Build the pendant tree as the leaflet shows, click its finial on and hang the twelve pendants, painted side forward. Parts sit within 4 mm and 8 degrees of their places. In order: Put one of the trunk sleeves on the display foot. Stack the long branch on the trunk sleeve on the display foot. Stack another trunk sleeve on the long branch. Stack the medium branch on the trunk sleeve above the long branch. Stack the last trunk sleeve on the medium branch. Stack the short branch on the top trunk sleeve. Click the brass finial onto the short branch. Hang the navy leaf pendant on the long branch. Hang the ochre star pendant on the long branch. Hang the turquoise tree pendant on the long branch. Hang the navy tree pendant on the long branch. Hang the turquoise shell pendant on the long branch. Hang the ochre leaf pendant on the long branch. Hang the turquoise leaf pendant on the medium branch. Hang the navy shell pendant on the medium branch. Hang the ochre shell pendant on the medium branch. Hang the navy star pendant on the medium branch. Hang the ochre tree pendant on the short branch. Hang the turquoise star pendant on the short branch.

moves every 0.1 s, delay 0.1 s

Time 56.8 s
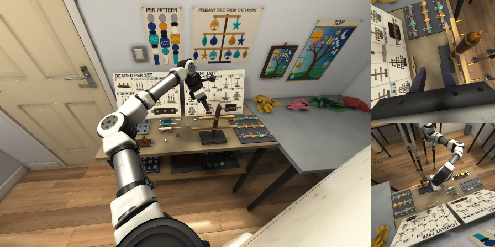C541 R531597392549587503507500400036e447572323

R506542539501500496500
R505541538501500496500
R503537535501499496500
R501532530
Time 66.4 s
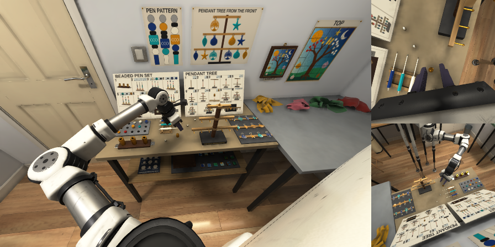C541 R491621375533592521554500416031e415580293

R490517501499497501500
R495507501
R498502500
hold
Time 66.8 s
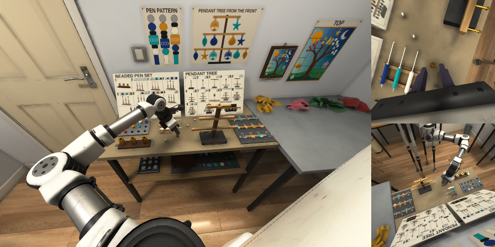C541 R488625375531593521556500417031e415582292

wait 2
R501503501
R502508502
R504513503
R504517504
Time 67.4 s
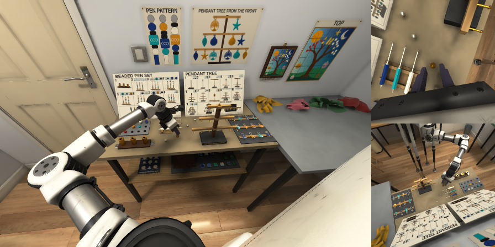C541 R488627376531593521556500417031e415583293

R505518505
R504518504
R503514503
R502509502
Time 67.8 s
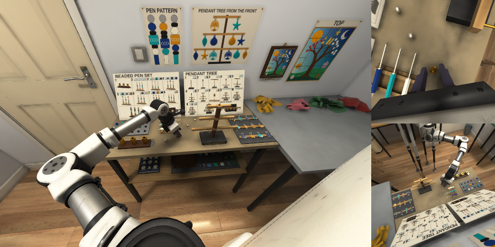C541 R490634378531593521556500417031e416587294

hold
hold
R500500500500499500469
hold
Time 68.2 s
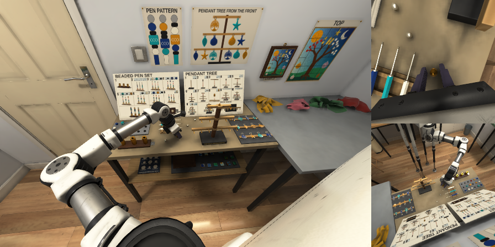C541 R491636378531593521556500417031e416587295

hold
hold
hold
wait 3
R499493500
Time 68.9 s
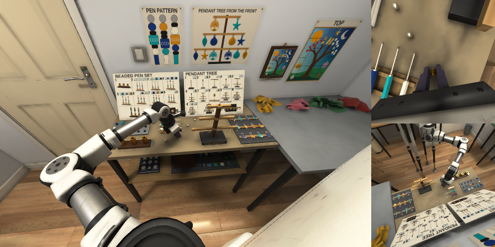C541 R491636378531593521557500418017e416587295

R499485499
R503473499
R510464500e504484507
R519457503e510479514
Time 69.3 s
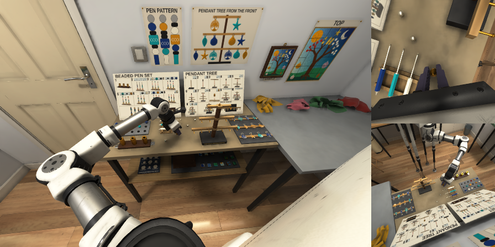C541 R492626378531593521557500418017e417582296

R525454505e513475517
R529452505e517473520
R530452505e519473520
R530454506
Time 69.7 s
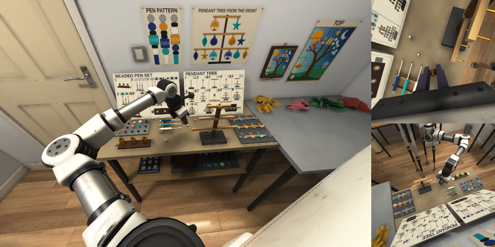C541 R503606380531593521557500418017e424571304

R530454506
R531454505
R532455504
R533458502501500501500
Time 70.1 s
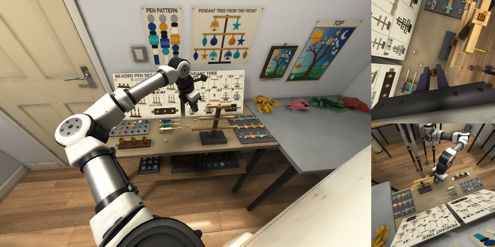C541 R516587381531593521556499417017e434560311

R533462499
R530470495
R525479493
R517488494
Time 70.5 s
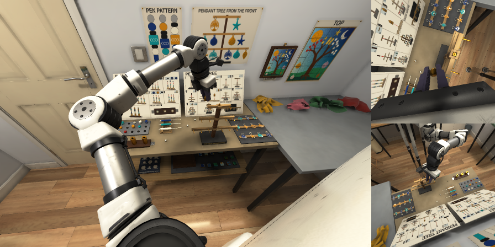C541 R529574380530593521556501417017e444551315

R511493495
R505497497
hold
hold
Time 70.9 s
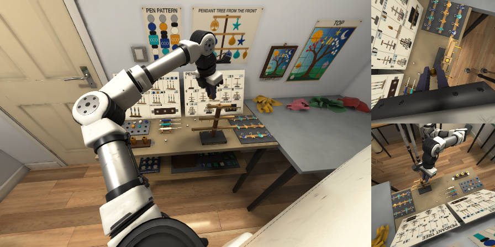C541 R532572378531593521556500417017e445549315

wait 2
R503500498
R507501496
R512502494
R515503492
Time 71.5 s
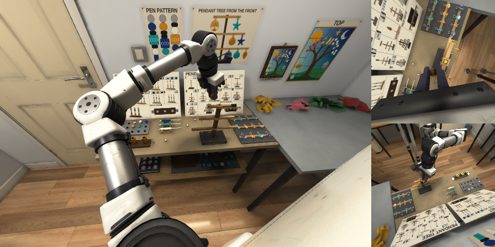C541 R534573377531593521556500417017e446549316

R517503490
R516502491
R512502493
R508502495
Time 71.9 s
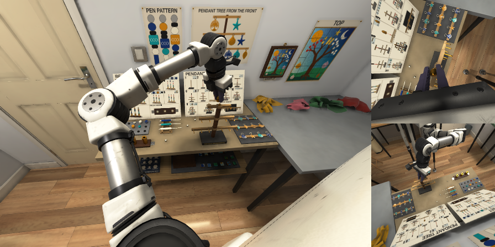C541 R540574373530593521556501417017e448548317

R504502498
R501503499
R500504500
R500504500
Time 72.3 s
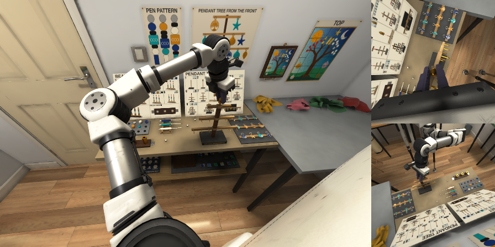C541 R542575372531593521556500417017e449549317

R500504500
R500504500
hold
hold
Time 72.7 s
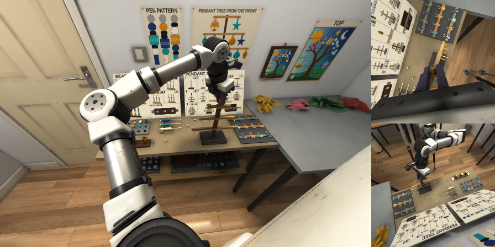C541 R542576372531593521556500417017e449549317

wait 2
R500501500
R500502500
R500504500
R500505500
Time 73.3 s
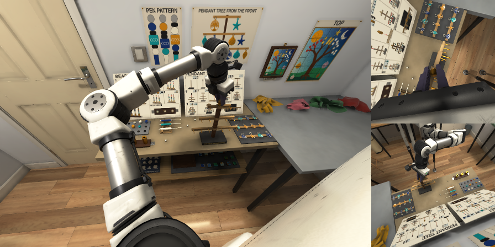C541 R542577372531593521556500417017e449550317

R500505500
R500507500
R500508500
R500509500
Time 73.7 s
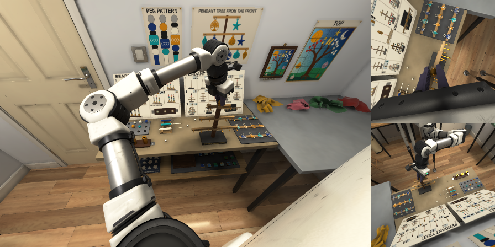C541 R542577373531592522556501417017e448550317

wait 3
R500507500
R500506500
R500503500
R501501500
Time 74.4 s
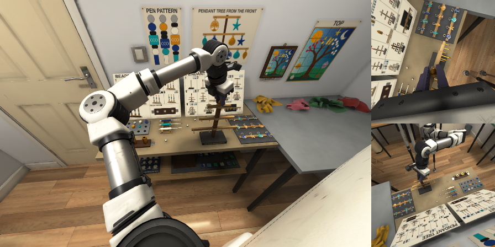C541 R542578373531593522557500418017e448550317

R501499500
hold
R500498500
hold
hold
R500498500500500500515
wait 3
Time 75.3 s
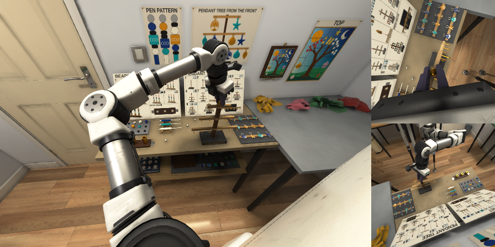C541 R542578372531593521556500417016e448550317

hold
hold
hold
R500501500
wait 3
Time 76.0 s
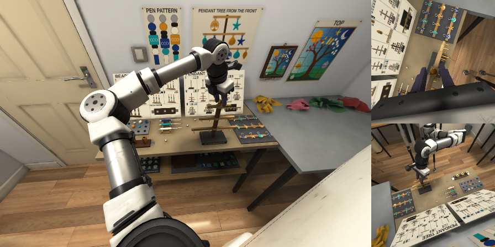C541 R542577372531593521556500417031e448550317

R498494498
R496488497
R493480495
R490476494500499500494e496494495
R483477493501493498500e489503494
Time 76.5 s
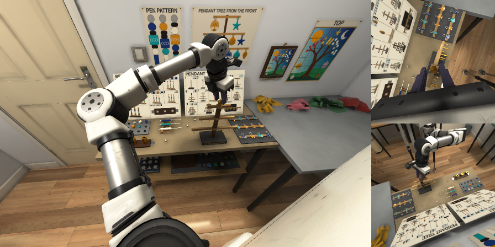C541 R540571371531593521557500418031e447547316

R476483494503486497500e480506489
R469489494504483496500e473504482
R464491494504482496500
R459493493504482496500
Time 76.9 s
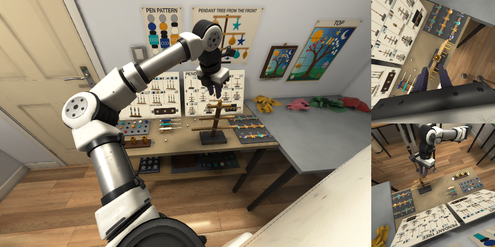C541 R531565369530591530569500428025e441548311

R455494493505482496500
R453495493505482497500
R451496493505482497500
R450496492505482497500
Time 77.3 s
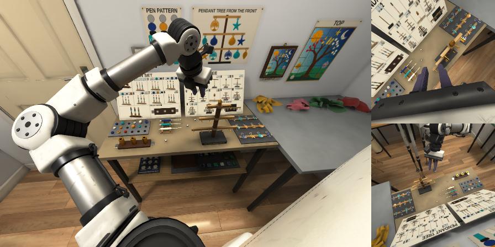C541 R510562366525586545587500451025e423549294

R449497491505482498500e474506462
R447498490505482499500e476508462
R445498490506482499500
R444498489506482499500
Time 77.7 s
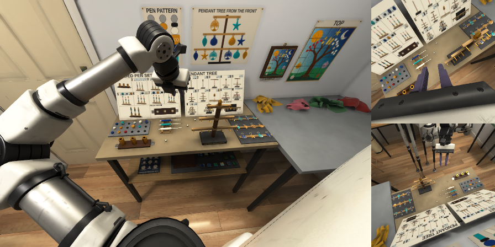C541 R491561363516582555596500472025e415551282

R446498488506482499500
R452498489505484500500
R459499490504487500500
R471499493503490501500
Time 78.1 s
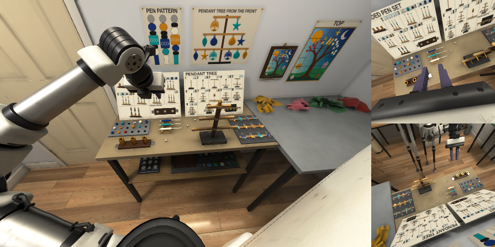C541 R469560358502576565600500497025e408555265

R481499496502494501500
R492500498500497500500
R497500499500499500500
hold
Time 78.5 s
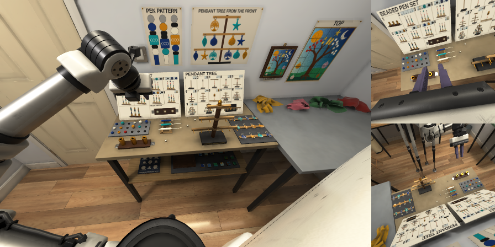C541 R459560356495574567600500507025e406556258

hold
hold
B500498500
B499496500
B497492500
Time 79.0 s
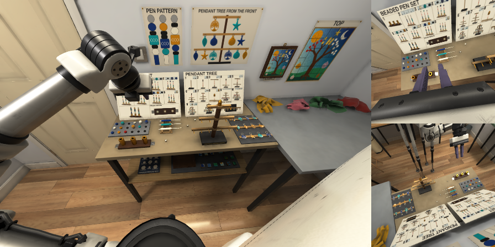C541 R459560356495574567600500507025e406556258

B496489500
B495485500
B495482500
B494479500
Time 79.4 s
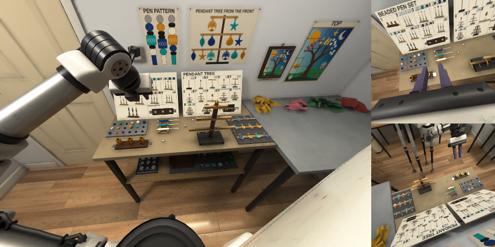C541 R460560356495574567600500507025e407556258

B493476500
B492474500
B491471500
B490468500
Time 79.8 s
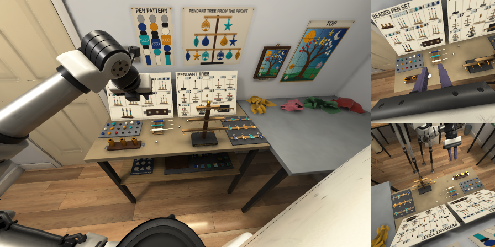C541 R459560356495574567600500507025e408556258

B490466500
B489464500
B488461500
B488459500
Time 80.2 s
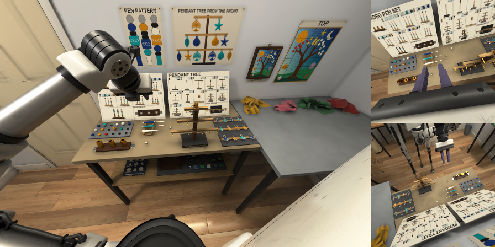C541 R460560356495574567600500507025e406556258

B487458500
B487457500
B486455500
B486454500
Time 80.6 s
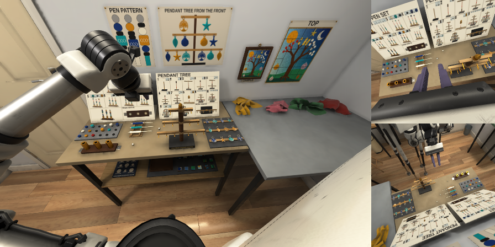C541 R460560356495574567600500507025e406556258

B486454500
B486453500
B486453500
B486453500
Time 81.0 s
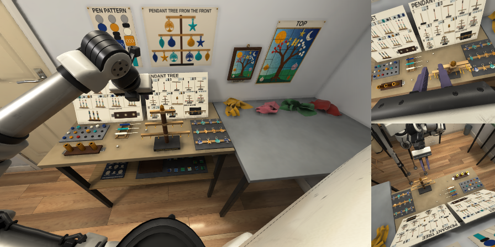C541 R460560356495574567600500507025e406556258

B486453500
B486453500
B486454500
B486455500
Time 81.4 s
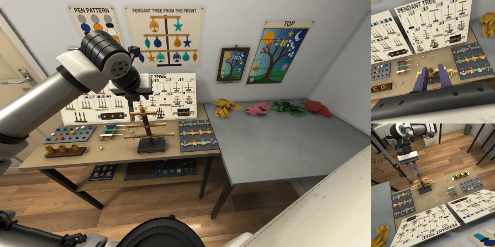C541 R459560356495574567600500507025e408556259

B487456500
B487458500
B488459500
B488461500
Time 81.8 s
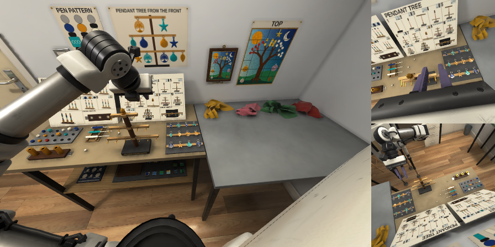C541 R459560356495574567600500507025e408556258

B489463500
B489465500
B490467500
B491470500
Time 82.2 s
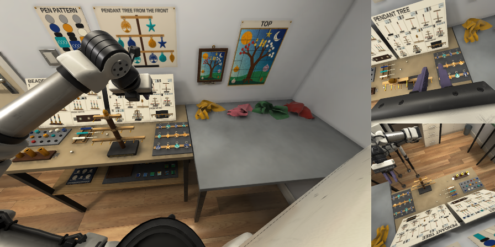C541 R459560356495574567600500507025e408556258

B492473500
B492476500
R500500500 B493478500
B494481500
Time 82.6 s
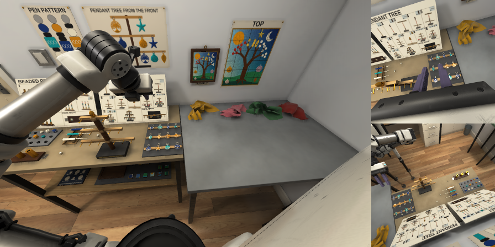C541 R459560356495574567600500507025e406556258

B496485500
B497488500
B497491500
B498494500
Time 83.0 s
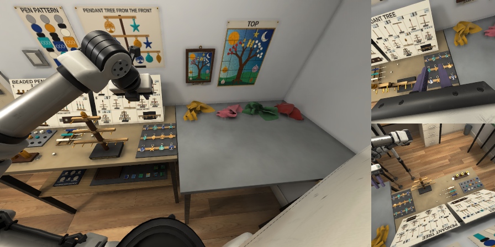C541 R460560356495574567600500507025e406556258

hold
hold
hold
hold
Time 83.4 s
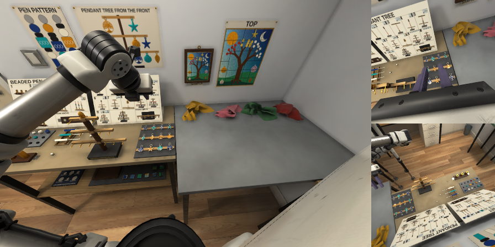C541 R460560356495574567600500507025e406556258

hold
R500502500
R500509500e500509500
R500518500e500518500
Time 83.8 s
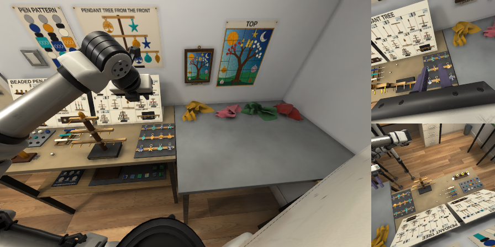C541 R460560356495574567600500507025e406556258

R500524500e500524500
R500525500e500524500
R500525500e500524500
R500521500e500522500
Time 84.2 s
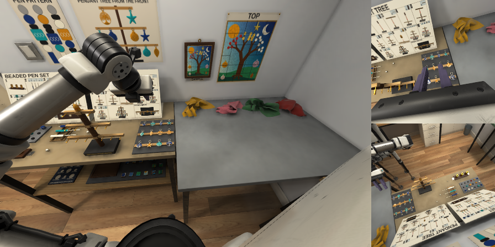C541 R460561356495574567600500507025e406556258

R500513500e501515501
hold
R500500500
hold
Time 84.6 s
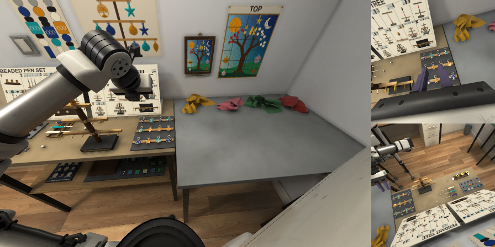C541 R460559356495574567600500507025e406556258

hold
hold
R500509500
R500519500
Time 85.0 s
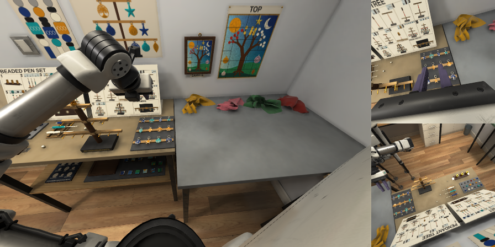C541 R460561356495574567600500507025e406556258

R500533501
R500543501
R501548500
R501548500
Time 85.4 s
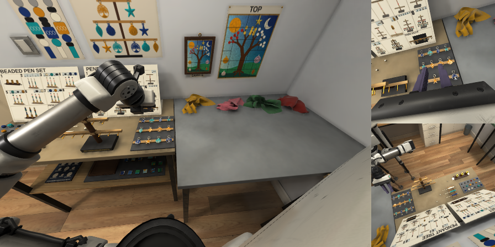C541 R460577357495574567600500507025e403564256

R501542500
R501534500
R500523500
R500514500
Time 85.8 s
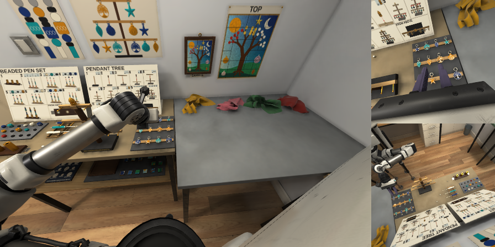C541 R460592357495574567600500507025e402572255

R500507500
hold
R500500500
hold
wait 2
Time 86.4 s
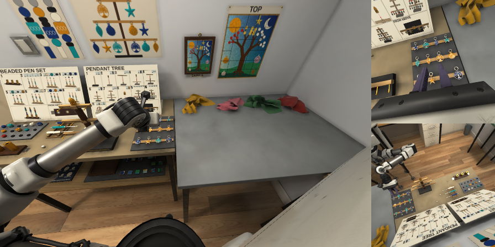C541 R460593357495574567600500507025e402573255

R500501503496500499500
R501502508492500499500
R501506520487500499500
R501510531484500499500
